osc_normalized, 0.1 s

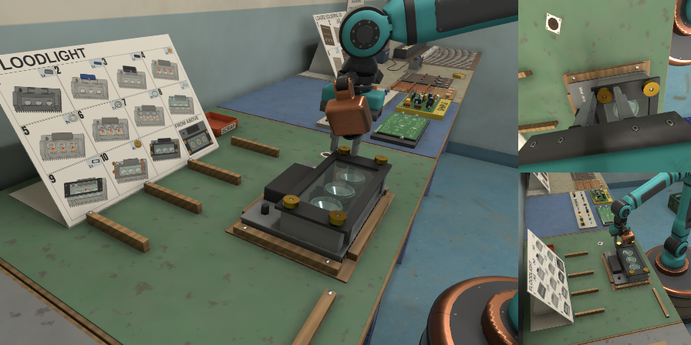R 480 325 92, 0 0 -100, -93 -36 0, 32. Camera 86 911 388, 66 -59 -47, -65 -76 4

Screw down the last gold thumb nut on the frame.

[0.000, 0.000, 0.000, -0.001, 0.001, -0.024, 1.00]
